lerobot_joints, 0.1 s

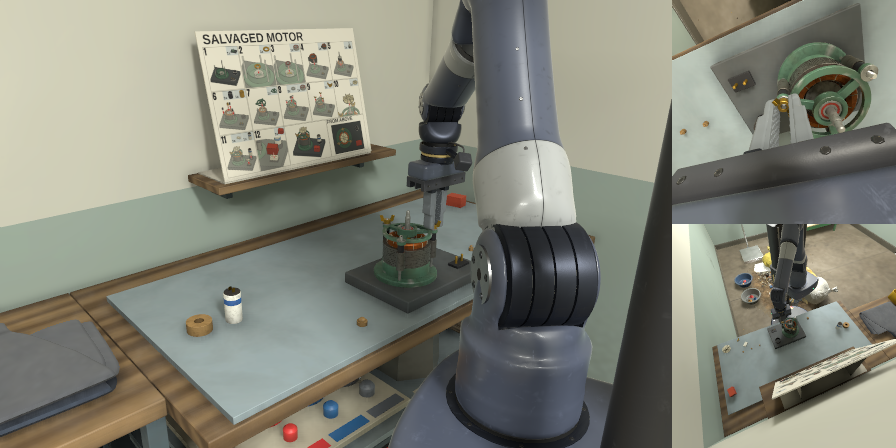R joints 57 35 86 1 60 145, 308 -384 143, 0 1 -100, 39 92 1, 14. Torso joints 534. Base. Camera -24 585 514, 46 -82 -35, -87 -49 0
{"j1.pos": 57.4, "j2.pos": 35.1, "j3.pos": 85.8, "j4.pos": 0.6, "j5.pos": 59.5, "j6.pos": 145.5, "grip.pos": 12, "t1.pos": 534.4, "forward.pos": 0.0, "left.pos": 0.0, "turn_left.pos": 0.0}

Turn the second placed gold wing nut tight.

{"j1.pos": 57.5, "j2.pos": 35.2, "j3.pos": 85.7, "j4.pos": 0.8, "j5.pos": 59.9, "j6.pos": 157.7, "grip.pos": 8, "t1.pos": 534.4, "forward.pos": 0.1, "left.pos": 0.0, "turn_left.pos": 0.0}
